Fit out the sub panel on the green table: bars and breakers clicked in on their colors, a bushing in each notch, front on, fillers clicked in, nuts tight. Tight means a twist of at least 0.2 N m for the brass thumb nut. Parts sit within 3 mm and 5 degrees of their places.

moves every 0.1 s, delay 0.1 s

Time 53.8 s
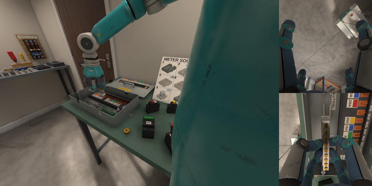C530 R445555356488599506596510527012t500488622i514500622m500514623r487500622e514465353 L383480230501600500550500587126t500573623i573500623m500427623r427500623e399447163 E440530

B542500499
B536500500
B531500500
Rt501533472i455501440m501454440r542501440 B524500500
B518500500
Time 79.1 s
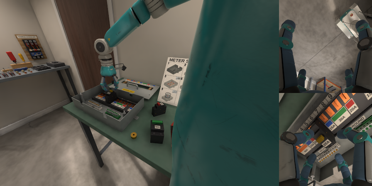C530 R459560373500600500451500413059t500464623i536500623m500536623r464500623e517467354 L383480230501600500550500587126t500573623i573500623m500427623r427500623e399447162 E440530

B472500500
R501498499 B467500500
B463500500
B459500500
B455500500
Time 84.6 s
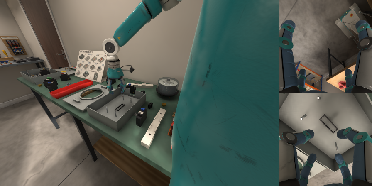C530 R475560360499600501451500413059t500464623i536500623m500536623r464500623e532459358 L383480230501600500550500587126t500573623i573500623m500427623r427500623e398447163 E440530

R545499465
R545499465e529491500
R545499465500499499500e527493499
R542499466e529500499
R534502472e527507500
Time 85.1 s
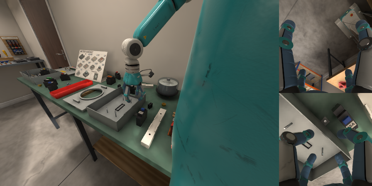C530 R498560342500600501452501412059t500464623i536500623m500536623r464500623e548455358 L383480230501600500550500587126t500573623i573500623m500427623r427500623e398447163 E440530

R524505482499500500500e517506500
R512505491
hold
R500499499
hold
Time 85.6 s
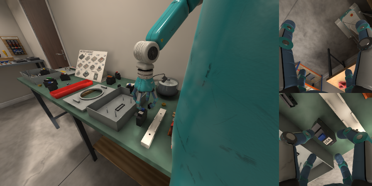C530 R506562335500600500452500412059t500464623i536500623m500536623r464500623e553457358 L383480230501600500550500587126t500573623i573500623m500427623r427500623e399447163 E440530

R501500500
R499508500
R496517501
R496520501
R498519500
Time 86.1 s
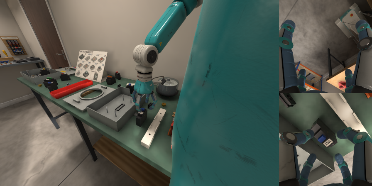C530 R505567335500600500452500412059t500464623i536500623m500536623r464500623e548461359 L383480230501600500550500587126t500573623i573500623m500427623r427500623e398447163 E440530

R500517499e495516502
R501514500e497515501
R501508500e498510500
R501502500
R501499499
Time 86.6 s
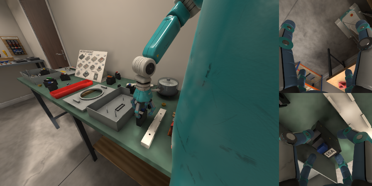C530 R505574335500600500452500412059t500464623i536500623m500536623r464500623e547466359 L383479230501600500550500587126t500573623i573500623m500427623r427500623e398447163 E440530

hold
Rt500505500i497500501m500496500r504500501
Ri496500501m500495500
Rt500506500m500495500r505500500
Rt500506500i495500500m500495500r506500500
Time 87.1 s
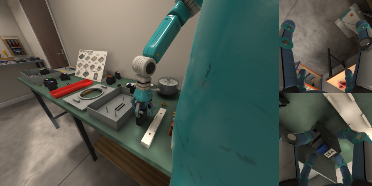C530 R505574335500600500452500412052t500468623i534500623m500533623r467500624e547466359 L383479230501600500550500587126t500573623i573500623m500427623r427500623e399446163 E440530

Rt500506500i494500500m500495500r506500500
Rt500506500i494500500m500495500r506500500
Rt500501500i494500500m500500499r506500500
Ri494500499m500500499r506500499
Rt500500499i494500499r506500499
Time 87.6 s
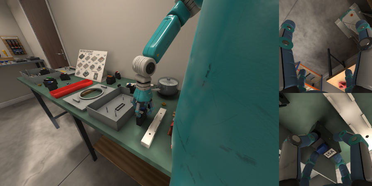C530 R505574335500600500452500412045t500472624i527500623m500531624r474500624e547466359 L383479230501600500550500587126t500573623i573500623m500427623r427500623e399446163 E440530

Ri494500500r506500500
hold
Ri496500500m500500501r504500500
Ri495500500m500500501r505500500
Ri495500500r506500500
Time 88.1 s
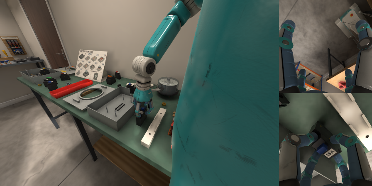C530 R505574335500600500452500412047t500472623i520500623m500532623r481500623e547466359 L383479230501600500550500587126t500573623i573500623m500427623r427500623e399446163 E440530

Ri495500500m500499500r501500500
Ri499500499m500497499r502500499
Rt500518492i475500485m500472488r525500484
Rt500531482i462500467m500457472r540500466
R500496500t500532480i460500464m500456470r541500463
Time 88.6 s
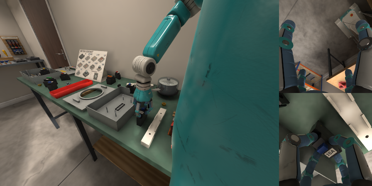C530 R505574335500600500452500412042t500473622i516500623m500529623r484500623e547466359 L383479230501600500550500587126t500573623i573500623m500427623r427500623e399447163 E440530

R501484500t500531481i461500465r540500464
R501470500t500530482i462500466
R500456500
R498448501t500533478i459500460m500454465r542500458e522471493
R490451509t500536474i457500453m500451459r544500451
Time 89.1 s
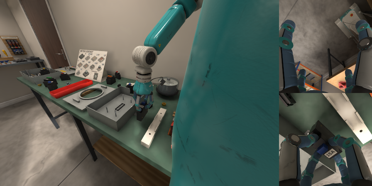C530 R505560336500600500452500412041t500474622i515500622m500529622r484500622e555456357 L383479230501600500550500587126t500573623i573500623m500427623r427500623e398446163 E440530

R480459518t500539470i455500446m500449452r545500444
R469474526500501499500
R462488532
R458496534r545500445
R458497534e465504503
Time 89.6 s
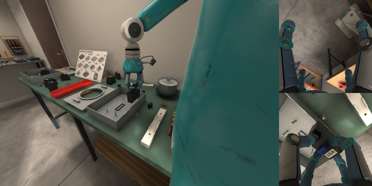C530 R490546348501600500451500413040t500475622i515500622m500529622r485500622e548453357 L383480230501600500550500587126t500573623i573500623m500427623r427500623e398447163 E440530

R459497533501501501500e464504501
R459497534
R460498534
R462498532
R470498526
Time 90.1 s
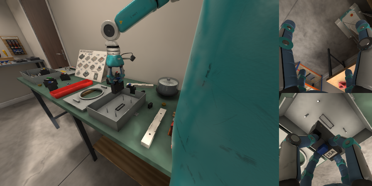C530 R468545367500600500451500413040t500475621i515500622m500529622r485500622e529458357 L383479230501600500550500587126t500573623i573500623m500427623r427500623e399447163 E440530

R479498518500501500500
R490497509
hold
R501498500
hold
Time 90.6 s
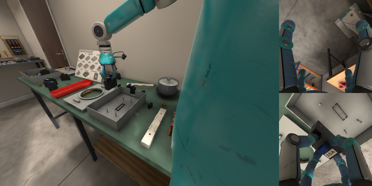C530 R460545373501600500450500413040t500475621i515500622m500529622r485500622e523461356 L383479230501600500550500587126t500573623i573500623m500427623r427500623e399447163 E440530

Ri462500464r539500463
Ri487500491r515500489
Ri511500498r475500505
Rr473500505
Ri512500498r473500505
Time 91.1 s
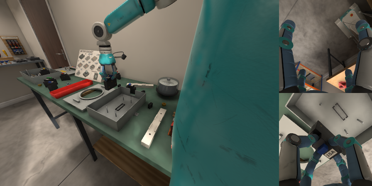C530 R460545373500600500450500413040t500475621i518500620m500529622r478500624e523461356 L383479230501600500550500587126t500573623i573500623m500427623r427500623e399447163 E440530

Ri505500501r472500501
Ri498500502r472500497
Ri494500502r472500495
Rr473500492
Rr473500489
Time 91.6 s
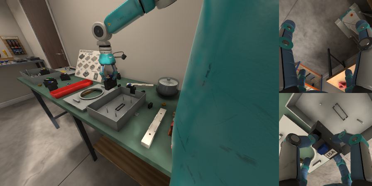C530 R460545373500600500450500413040t500475621i523500622m500529622r436500625e523461356 L383479230501600500550500587126t500573623i573500623m500427623r427500623e399447163 E440530

Rr475500487
Rr480500488
hold
hold
B502500500
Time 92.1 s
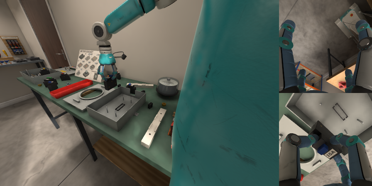C530 R460545373500600500450500413040t500475621i520500621m500529622r406500610e523461356 L383479230501600500550500587126t500573623i573500623m500427623r427500623e399447163 E440530

B506500500
B512500500
B517500500
B521500499
B526500499
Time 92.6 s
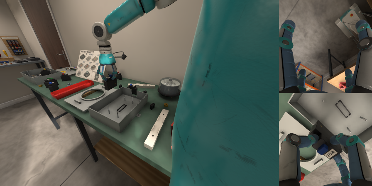C530 R460545373500600500450500413040t500475621i520500621m500529622r405500609e522461357 L383479230501600500550500587126t500573623i573500623m500427623r427500623e397447163 E440530

B531500500
B535500501
B539500501
B544500501
B548500501
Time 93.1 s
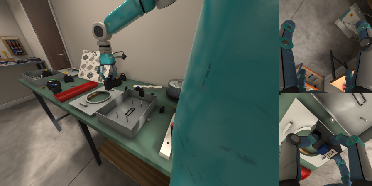C530 R460545373500600500450500413040t500475621i520500621m500529622r405500609e520461357 L383479230501600500550500587126t500573623i573500623m500427623r427500623e396447164 E440530

B551500500
B555500500
B558500500
B561500499
B564500499
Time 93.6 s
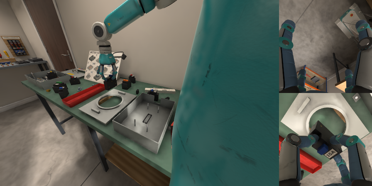C530 R460545373500600500450500413040t500475621i520500621m500529622r405500609e520461358 L383479230501600500550500587126t500573623i573500623m500427623r427500623e395447165 E440530

B567500499
B569500499
B571500499
B573500499
B574500499
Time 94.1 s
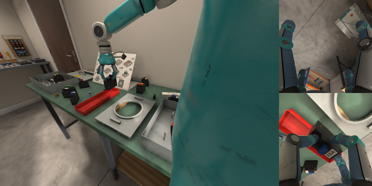C530 R460545373500600500450500413040t500475621i520500621m500529622r405500609e519461358 L383479230501600500550500587126t500573623i573500623m500427623r427500623e395447165 E440530

B574500498
B575499498
B576499499
B576499501
B575500502
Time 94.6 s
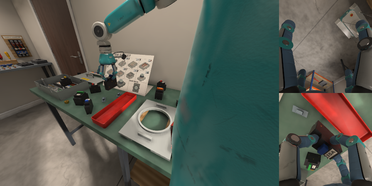C530 R460545373500600500450500413040t500475621i520500621m500529622r405500609e519460358 L383479230501600500550500587126t500573623i573500623m500427623r427500623e395447165 E440530

B574500502
B574500502
B573500501
B570500501
B569500500
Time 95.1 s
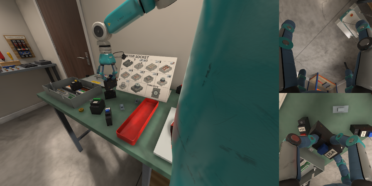C530 R460545373501600500450500413040t500475621i520500621m500529622r405500609e520460358 L383480230501600500550500587126t500573623i573500623m500427623r427500623e396447164 E440530

B567500500
B564500500
B561500500
B559500500
B555500500
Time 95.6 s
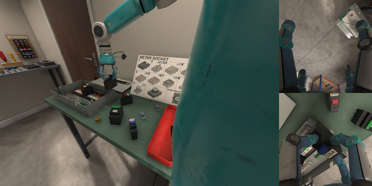C530 R460545373501600500450500413040t500475621i520500621m500529622r405500609e520460357 L383480230501600500550500587126t500573623i573500623m500427623r427500623e396447164 E440530

B551500500
B548500500
B544500499
B539500499
B535500500
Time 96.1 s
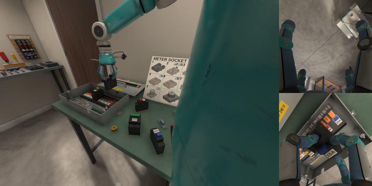C530 R460545373501600500450500413040t500475621i520500621m500529622r405500609e522460357 L383480230501600500550500587126t500573623i573500623m500427623r427500623e397447163 E440530

B531500500
B526500500
B521500500
B516500500
B512500500
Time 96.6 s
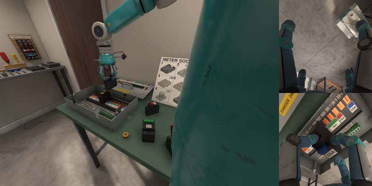C530 R460545373501600500450500413040t500475621i520500621m500529622r405500609e523460356 L383480230501600500550500587126t500573623i573500623m500427623r427500623e398447163 E440530

B507500500
hold
hold
hold
hold
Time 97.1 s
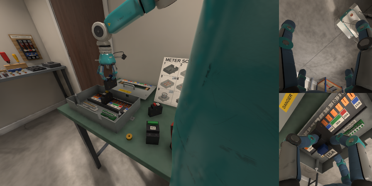C530 R460545373500600500450500413040t500475621i520500621m500529622r405500609e523460356 L383479230501600500550500587126t500573623i573500623m500427623r427500623e398447163 E440530

hold
hold
hold
R497503493
R493509487499499501500
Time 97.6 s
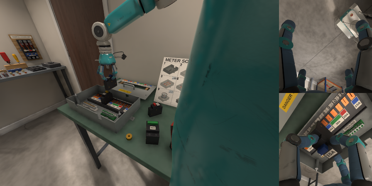C530 R460545373500600500450500413040t500475621i520500621m500529622r405500609e522461356 L383479230501600500550500587126t500573623i573500623m500427623r427500623e398447163 E440530

R492518487
R495525492
R499530496
R500530499
R501525499
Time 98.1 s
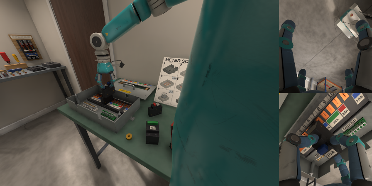C530 R457558369500600499451499413040t500475621i520500621m500529622r405500609e517469355 L383479230501600500550500587126t500573623i573500623m500427623r427500623e399447163 E440530

R501517499
R501508500
hold
R501498499
hold
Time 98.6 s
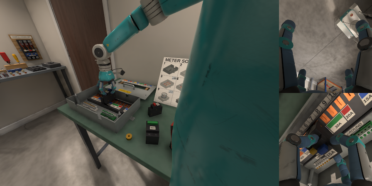C530 R457565369500600499451499413040t500475621i520500621m500529622r405500609e516472354 L383479230501600500550500587126t500573623i573500623m500427623r427500623e399447163 E440530

hold
R500503500500499501500
R499507501
R499509500
R499509500500500500500
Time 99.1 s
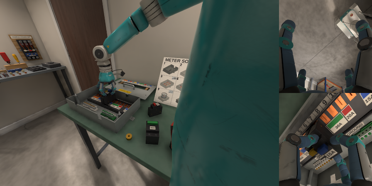C530 R456568369499600499452499412040t500475621i520500621m500529622r405500609e515475354 L383479230501600500550500587126t500573623i573500623m500427623r427500623e398447163 E440530

R501510499
R501510499
R502512499
R502516499
hold
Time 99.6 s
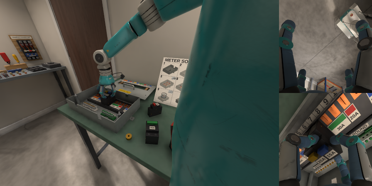C530 R455571370498600500452499412040t500476621i520500621m500529622r405500609e513478354 L383479230501600500550500587126t500573623i573500623m500427623r427500623e398447163 E440530

hold
R501508499
R502502499
R502498499
R501494499
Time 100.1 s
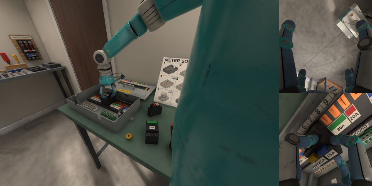C530 R456571369499600499452499412040t500475620i520500621m500529621r405500609e514477354 L383480230501600500550500587126t500573623i573500623m500427623r427500623e398447163 E440530

R502494499
R501494499 L502498498
hold
hold
Rt500527484m500456469r498500498
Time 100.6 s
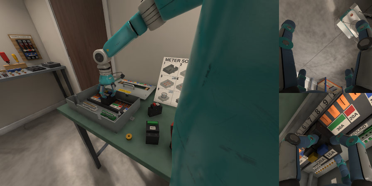C530 R456571369499600499452499412040t500475620i520500621m500529622r405500609e514476353 L383479230501600500550500587126t500573623i573500623m500427623r427500623e399447162 E440530

Rt500497499m500485493
Rt500490500m500516499
Rt500489499m500515498
Rm500517499
R501499499t500500501i499500501m500508500
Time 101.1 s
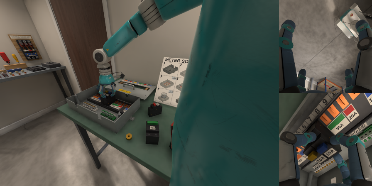C530 R456570369499600499452499412060t500465620i520500621m500539621r404500608e515476354 L383479229501600500550500587126t500573623i573500623m500427623r427500623e398447163 E440530

Rt500503502m500498502r498500498
Ri500500501m500494502
Rt500502502i500500501m500493502
hold
Rt500500501
